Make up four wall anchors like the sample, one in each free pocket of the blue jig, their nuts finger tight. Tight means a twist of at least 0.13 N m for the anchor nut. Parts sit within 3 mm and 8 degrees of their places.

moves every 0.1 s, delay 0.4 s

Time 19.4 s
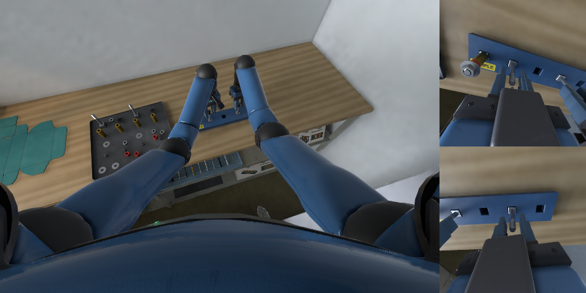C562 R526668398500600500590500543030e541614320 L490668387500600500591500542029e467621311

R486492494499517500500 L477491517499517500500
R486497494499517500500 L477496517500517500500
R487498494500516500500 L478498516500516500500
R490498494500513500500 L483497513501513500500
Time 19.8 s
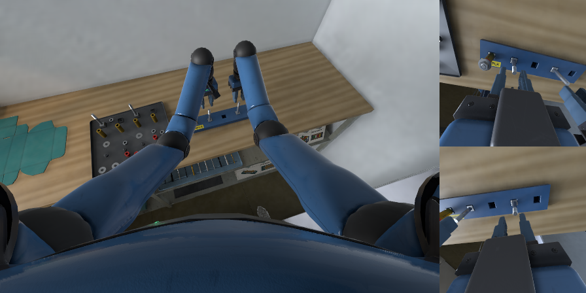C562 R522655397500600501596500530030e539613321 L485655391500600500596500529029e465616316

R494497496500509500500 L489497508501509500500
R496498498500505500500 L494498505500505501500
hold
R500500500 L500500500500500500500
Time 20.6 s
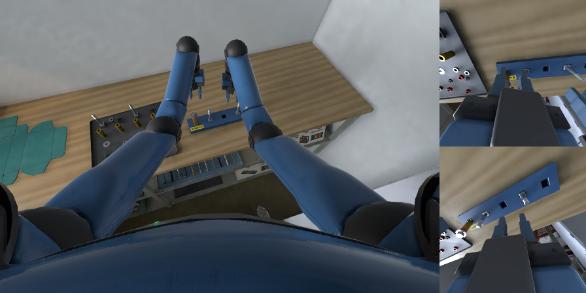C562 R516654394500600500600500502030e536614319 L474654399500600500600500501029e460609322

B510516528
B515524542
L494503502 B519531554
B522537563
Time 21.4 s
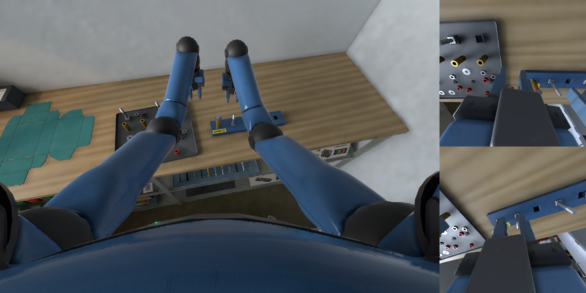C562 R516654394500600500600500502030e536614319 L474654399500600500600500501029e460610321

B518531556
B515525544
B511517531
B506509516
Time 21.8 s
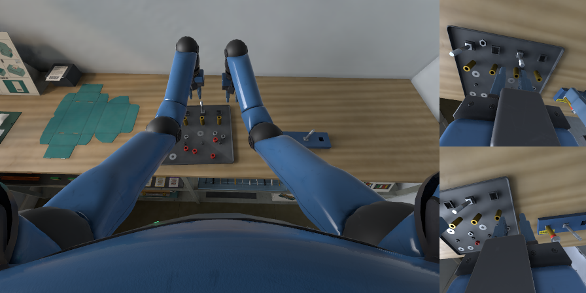C562 R516654394500600500600500502030e537613319 L474654399500600500600500501029e461610321

hold
hold
hold
hold
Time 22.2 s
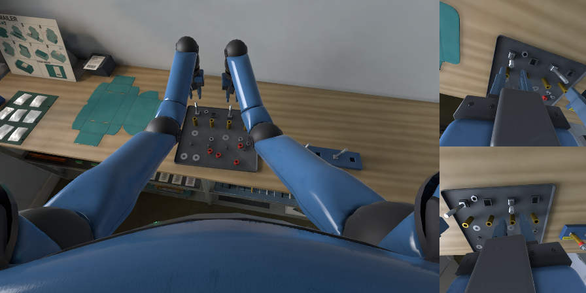C562 R517654394501600500600499502030e539613318 L474654399501600500600499501029e463610321

hold
hold
hold
hold
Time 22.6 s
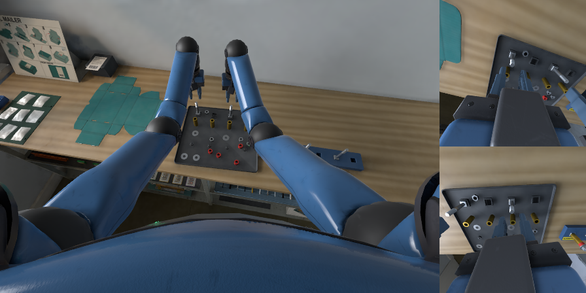C562 R516654394500600500600500502030e535614319 L474654399500600500600500501029e460610322

R501500499 L501500499
R501504499 L501504499
R500508499 L500508499
R500510499 L500509499
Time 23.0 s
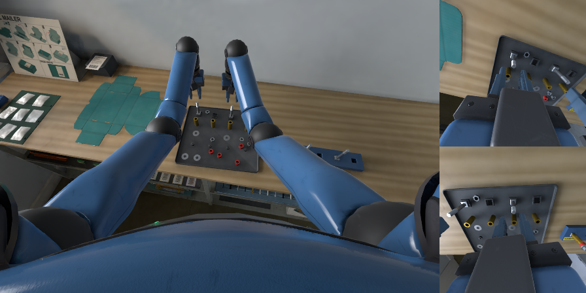C562 R516654394500600500600500502030e536614319 L474654399500600500600500501029e460610322

R501509499 L501509500
R501505499 L501505500
hold
hold
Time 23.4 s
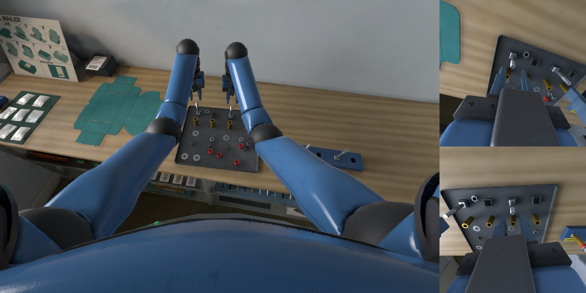C562 R516657394500600500600500502030e536615318 L474657399500600500600500501029e461611321

hold
hold
hold
hold
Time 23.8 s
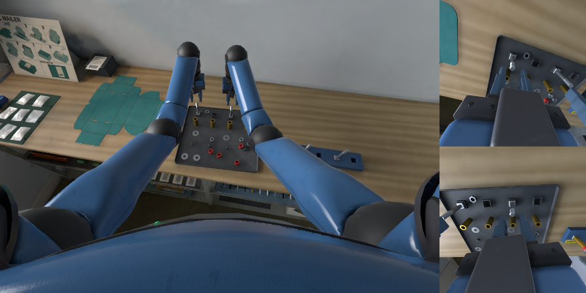C562 R516658394500600500600500502030e536615318 L474658399500600500600500501029e460611321

R499500500 L499500500
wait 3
R500504500500501500500 L500504500
R500510500 L500510500
R500516500 L499516500
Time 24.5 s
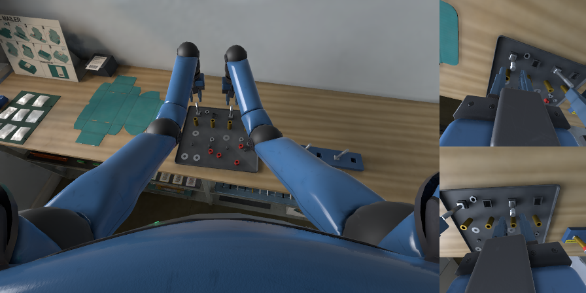C562 R516658394500600500600500502030e536615318 L474658399500600500600500501029e460611321

R500521500 L499520499
R500523500 L500522499
R500521500 L500522500
R500516500 L500517500
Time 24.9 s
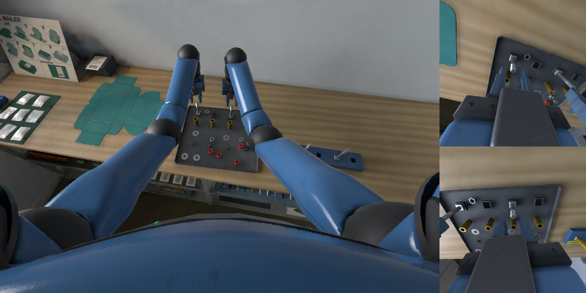C562 R516662394500600500600500501030e536615318 L474663399500600500600500501029e460611321

R500511500 L500511500
R500506500 L500506499
hold
hold
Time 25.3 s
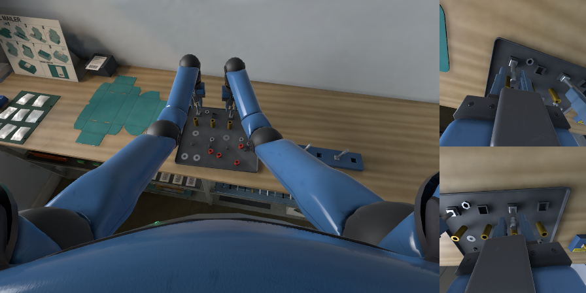C562 R516671394500600500600500501030e537616317 L474671399500600499600500501029e460612320

hold
R500499499500500500470 L500499500500500500470
hold
hold
hold
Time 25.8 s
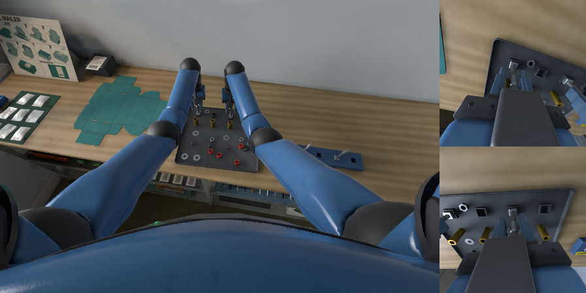C562 R516673394500600500600500501030e537616317 L474673399500600500600500501029e460612320

hold
hold
hold
hold
hold
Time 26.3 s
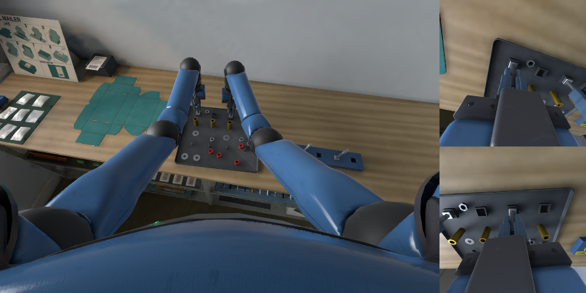C562 R516673394500600500600500501011e537617317 L474673399500600500600500501011e460612320

hold
R499494500 L500494500
R499486500 L500486500
R500473500 L500473500
R501463500500499500500 L501463499
R503459501500495500500 L505459497500496500500
R505461503500491500500 L510462496500491500500
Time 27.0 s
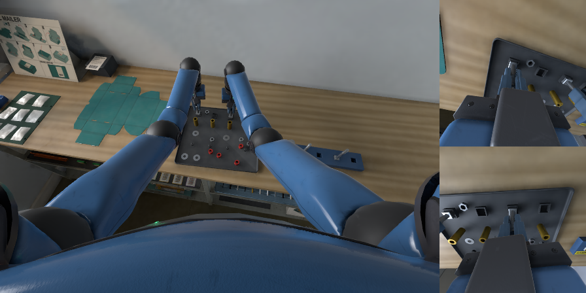C562 R516672394500600500600500501011e536616317 L474672399500600500600500501010e460612320

R508473505500488500500 L515472496500487500500
R510483508500485500500 L518483495499485500500
R511488508499483500500 L519488494499484500500
R510487508500483500500 L519488494500483500500
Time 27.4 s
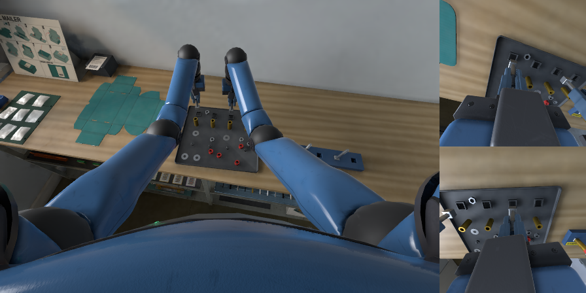C562 R517656395500600500600500506011e537613319 L475656398500600500600500506010e461611321

R509488506500485500500 L517488494500484500500
R508489505500486500500 L515489495500486500500
R506491504501490500500 L511492496500490500500
R503495503500494500500 L507494497500494500500
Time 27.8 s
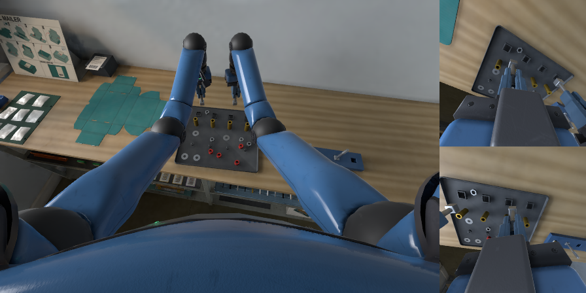C562 R521648398500600500596500529011e538609323 L483649396500600500596500529010e465609321

R501498501500497500500 L503497499
R500498500
R500499499
hold
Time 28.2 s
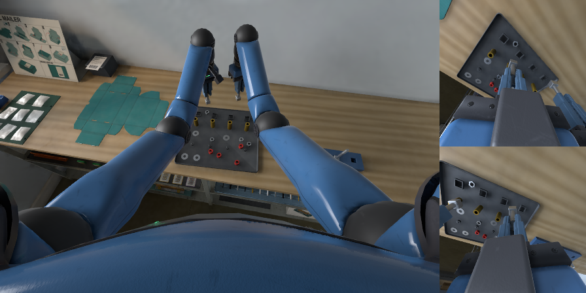C562 R524645400500600500589500545011e539607325 L488645395500600500589500545010e468609321

hold
B498496493
B494487480
B490478466
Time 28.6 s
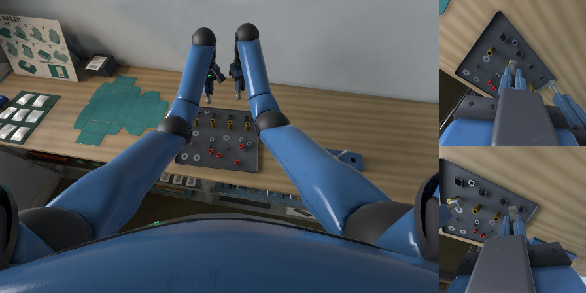C562 R524644400500600500588500548011e540607325 L489644394500600499588500547010e468608321

B486470454
B483464443
B480459435
B478457430
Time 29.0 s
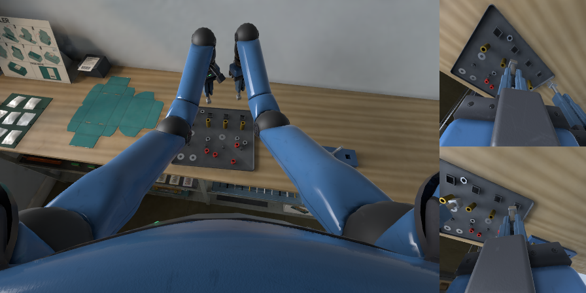C562 R525645400501600500588499548011e542606324 L490645394501600499588500547010e471608320

L499498498501499500500 B477456428
B477456429
B479458433
B481463439
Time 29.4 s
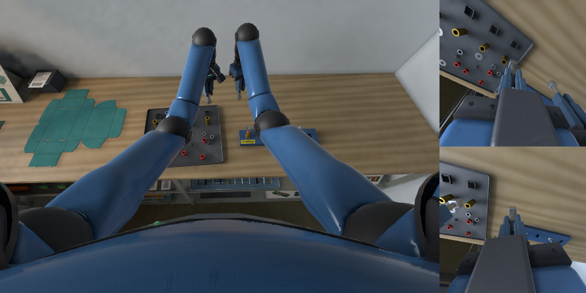C562 R524645400500600500588500548011e539606324 L489645394500600499588501547010e468608320

B484469448
B488476460
B493484474
B497492488
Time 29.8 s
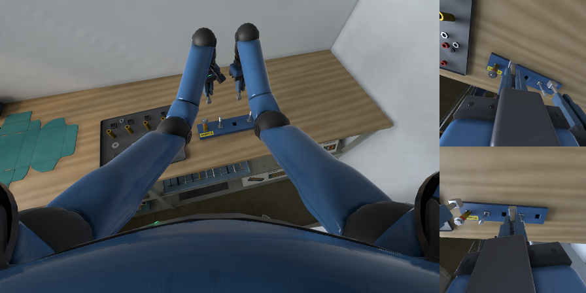C562 R524644400499600500588501548011e538607325 L489644394499600500588501548010e467609321

hold
hold
hold
hold
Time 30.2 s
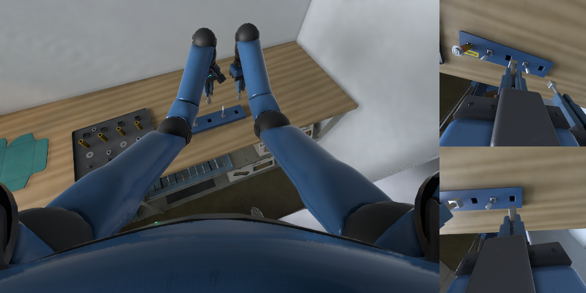C562 R524644401499600500588501548011e538607325 L489644395499600500588500548010e467609321

hold
hold
hold
hold
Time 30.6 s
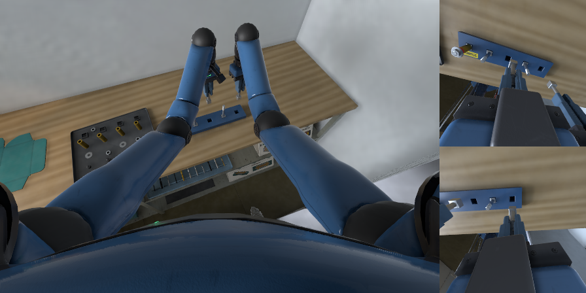C562 R524644400500600500588500548011e540607324 L489645394500600500588500548010e469609320

R499503500 L499501496
R500509499 L499504490
R500517499 L500514484
R499524499 L499523481
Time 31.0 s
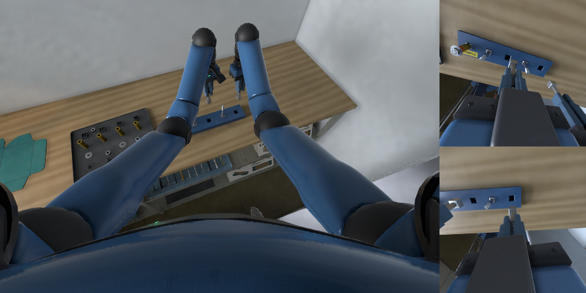C562 R524644400500600500588500548011e540607325 L489644394500600500588500548010e468609320

R498528500 L499529486
R498527500 L499531494
R499520500 L500524498
R500512500 L500514499
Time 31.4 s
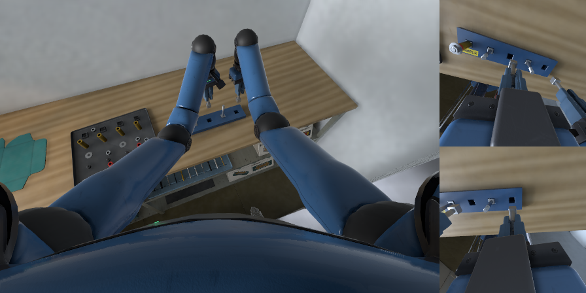C562 R524652400500600500588500548011e540608324 L489650388500600500588500548010e467616315

R500504499 L500505499
R500500499 L500501499
hold
hold
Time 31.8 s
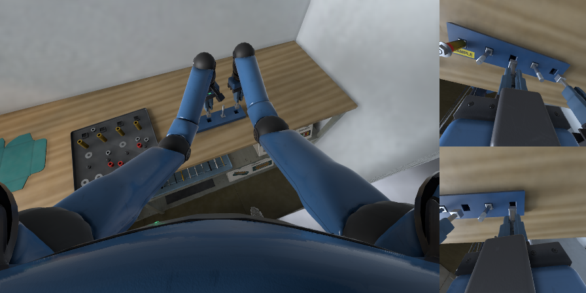C562 R524661400500600500588500548011e540610322 L489661387500600500588500548010e467620312

hold
hold
hold
R501499499 L501498500
hold
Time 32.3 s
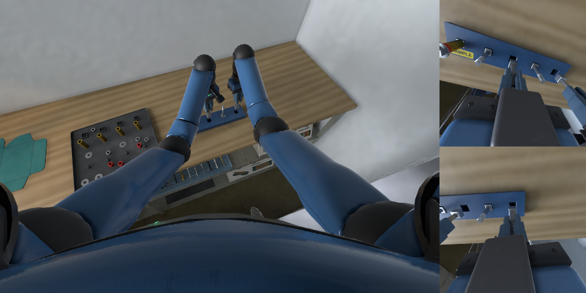C562 R524662400500600500588500548011e540610322 L489662387500600500588500548010e467620312

R501499499 L501499499
hold
hold
R500506499 L499505499
R500512499 L499512499
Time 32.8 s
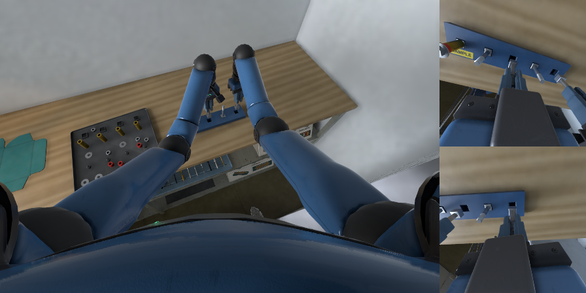C562 R524662400500600500588500548011e540610322 L489662387500600500588500548010e467620312

R500515499 L499516499
R500515500 L500516499
R500513499 L500513499
R500509499 L500509500
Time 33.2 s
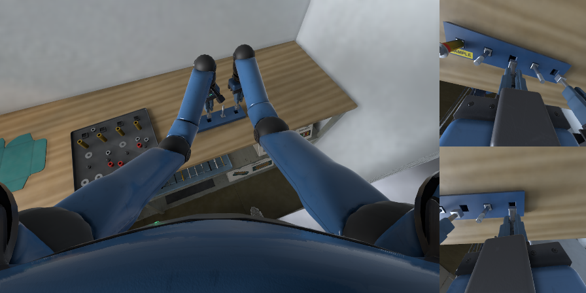C562 R524664400500600500588500548011e540611322 L489663387500600500588500548010e466621311

R500509499 L500507500
R500507499 L500506500
R500503499 L500504499
hold
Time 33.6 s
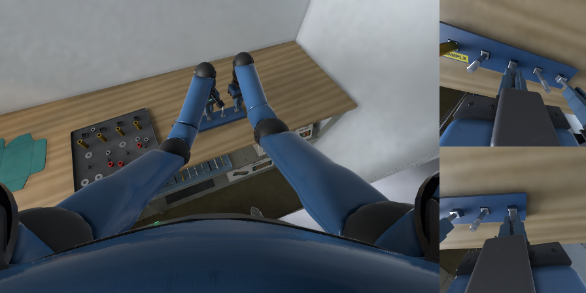C562 R524670400500600500588500548011e540612321 L489670386500600500588500548010e466622310

hold
R500500499500500500528 L500500500500500500528
hold
hold
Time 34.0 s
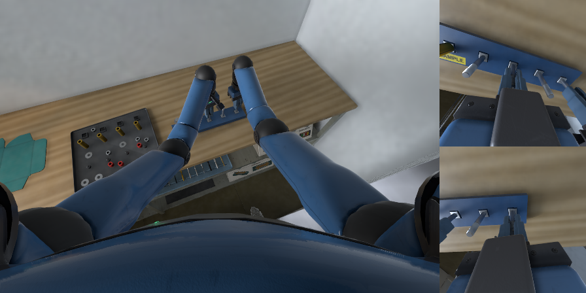C562 R524672400500600500588500548011e540611322 L489672387500600500588500548010e466622310

hold
hold
R500500500
hold
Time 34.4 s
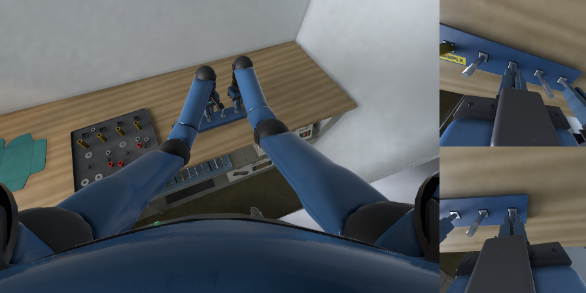C562 R524672400500600501588500548011e540612321 L489672387500600500588500548013e466622310

hold
R500495500 L500496499
R500489500 L500490499
R500479500 L500479500
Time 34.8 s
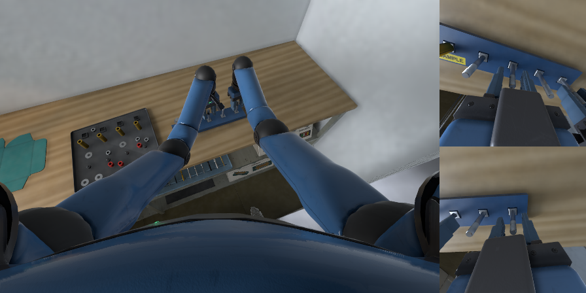C562 R524673400500600500588500548039e540612321 L489672387500600500588500548038e466622310

R500466499 L500466500
R502464496499504500500 L500464501500504500500
R506474491499511500500 L499474504500511500500
R508486488500515500500 L498485507499515500500
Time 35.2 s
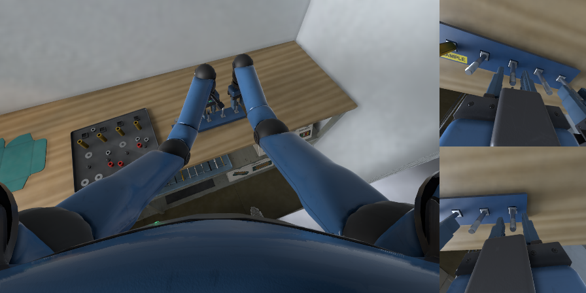C562 R524668400500600501588500548039e540612321 L489668387500600500588500548038e466622310

R509495487500517500500 L499494508499517500500
R509499487499517500500 L499499508500517500500
R508500487499516500500 L498500507500516500500
R506500489500513500500 L498500506500513500500
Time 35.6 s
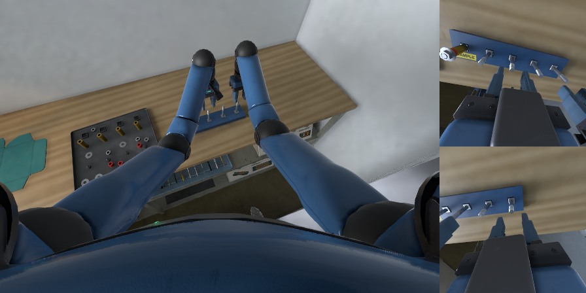C562 R526656397500600501594500535039e541614320 L488656388500600500594500535038e467618314

R505500492500509499500 L499499504500509500500
R503500495500505499500 L500499502501505500500
R501500499500502500500
R500500500
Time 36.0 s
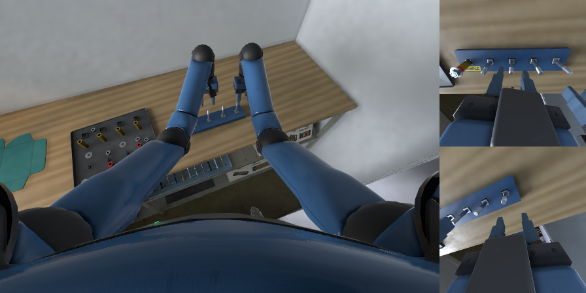C562 R529656392499600500599501512039e543619316 L488656392500600500599500512038e467615317

hold
hold
B500502503
B501510514
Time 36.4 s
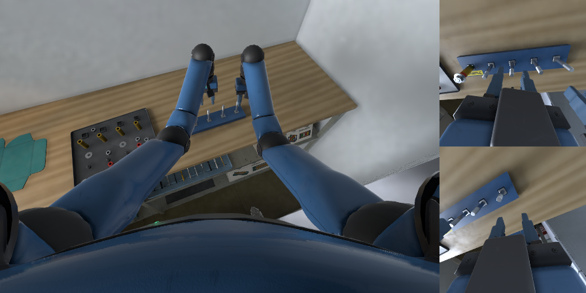C562 R530656391500600500600500507039e543620315 L488656392500600501600500507038e467615317

B502522529
B503533542
B504542554
B504548563
B503552568
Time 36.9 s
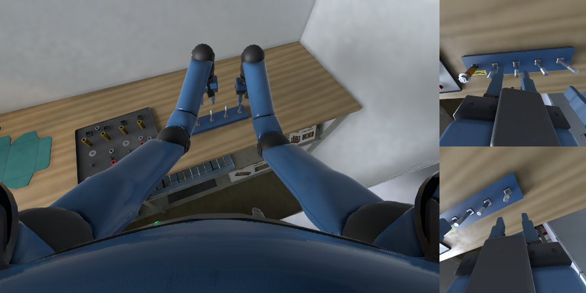C562 R529656391499600500600501507039e543620315 L487655392499600501600501507038e467615317

L500499498500500500500 B503553570
L501498497 B503551568
B503546563
B503540554
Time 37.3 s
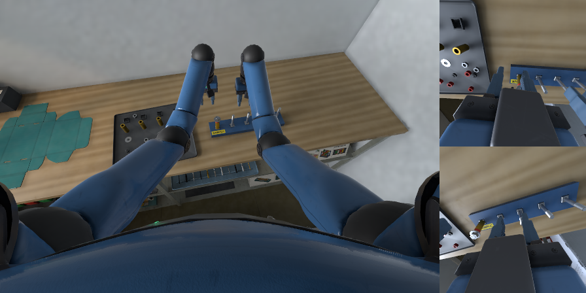C562 R530656390500600500600500508039e544620314 L488656392500600500600500508038e467615316

B503532543
B502522530
B501510515
hold
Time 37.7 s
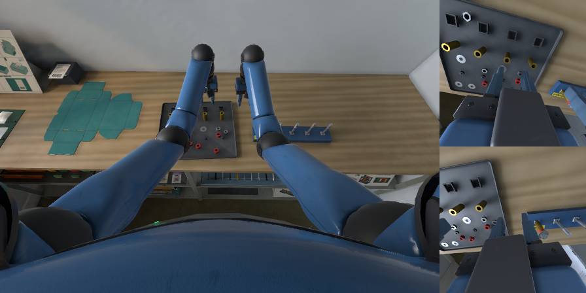C562 R531656390501600500600499508039e545620315 L488656392501600500600499508038e468615317

hold
hold
hold
hold
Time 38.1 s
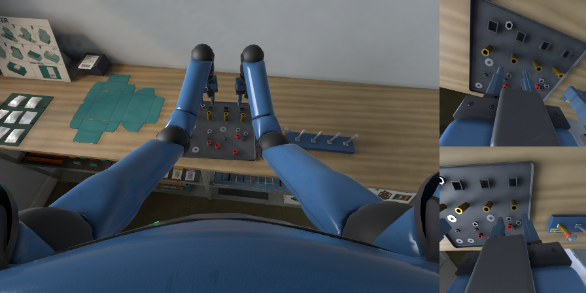C562 R531656391501600500600499507039e544620315 L488656392501600500600499508038e468615317

hold
hold
hold
hold
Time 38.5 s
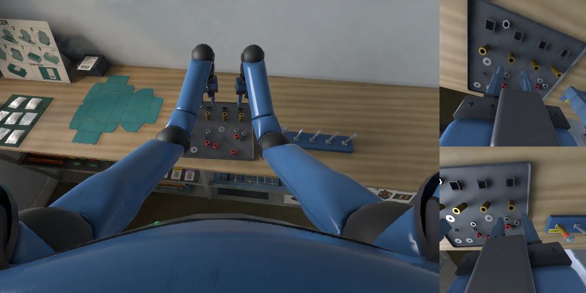C562 R530656390500600500600500507039e543620315 L488656392500600500600500508038e467615317

R500506499 L500506500
R499513499 L499513500
R498522498 L498523499
R499529498 L499529499
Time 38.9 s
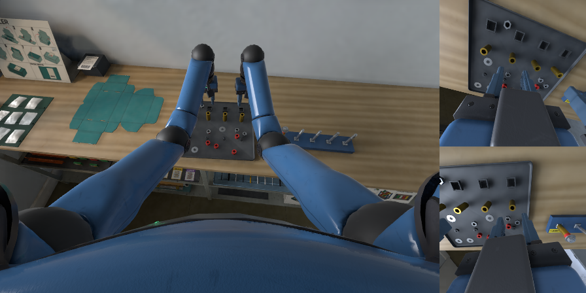C562 R530656391500600500600500507039e543620315 L487656392500600500600500508038e466615317

R500525498 L500525499
R500516498 L500516500
R500508499 L500507500
hold
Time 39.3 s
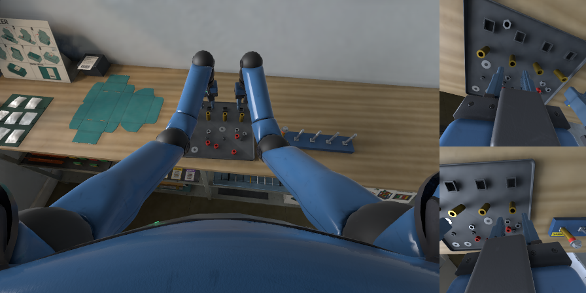C562 R530665390500600500600500507039e544623313 L487665392500600500600500508038e466616315

hold
hold
hold
hold
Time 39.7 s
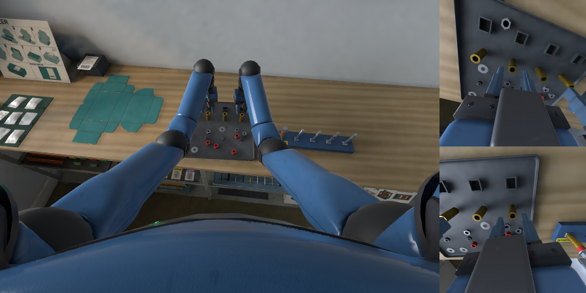C562 R530670390500600500600500507039e544624312 L487670392500600500600500508038e466617315

hold
R499499500 L499500500
hold
R499500500
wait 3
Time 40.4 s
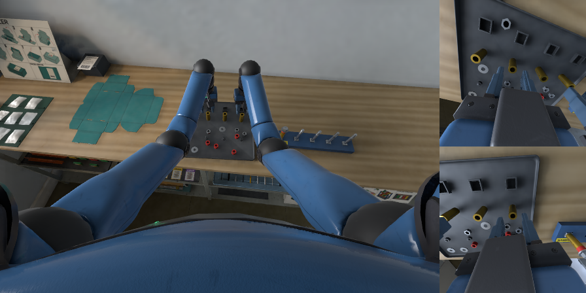C562 R529669390500600500600500507039e543624312 L487670392500600500600500508038e466617315

R500506499 L500506500
R500514499 L500514500
R500521499 L500521500
R500524500 L500524500
R500522500 L500522500
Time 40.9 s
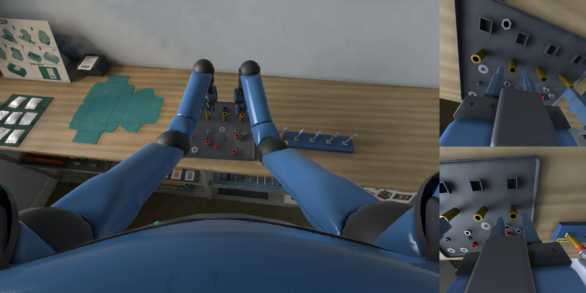C562 R529670390500600500600500507039e543624312 L487670392500600500600500508038e466617315

R500516500 L500516500
R500508500 L500508500
hold
hold
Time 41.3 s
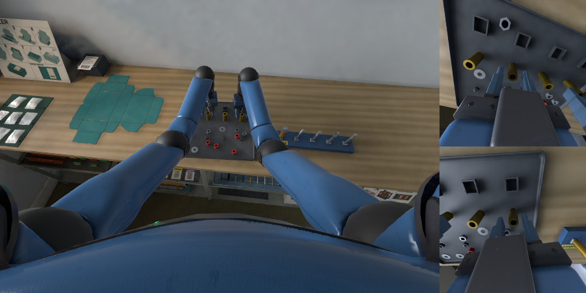C562 R529680389500600500600500507039e544625311 L487680392500600500600500508038e466617315

R500500499500500500461 L500499499500500500461
hold
L500500500
R500499500
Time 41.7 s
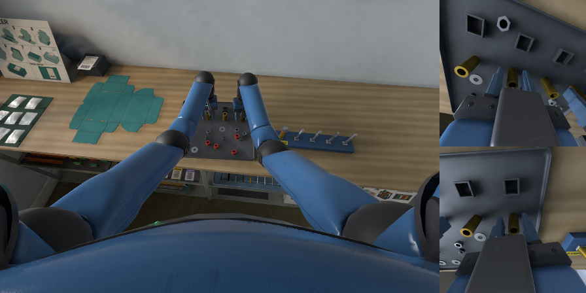C562 R529683390500600500600500507039e544625311 L487683392500600500600500508038e466617315

hold
hold
hold
hold
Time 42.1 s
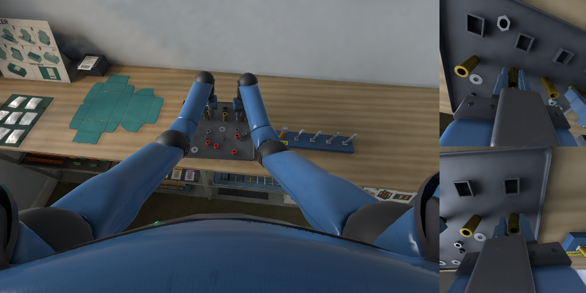C562 R529683389500600500600500507020e544625311 L487683392500600500600500508020e466617315

R500492500 L500492500
R500482500 L500482500
R500468500 L500468499
R501456501 L502456499
R506451508 L511451499
R512452516 L520452498
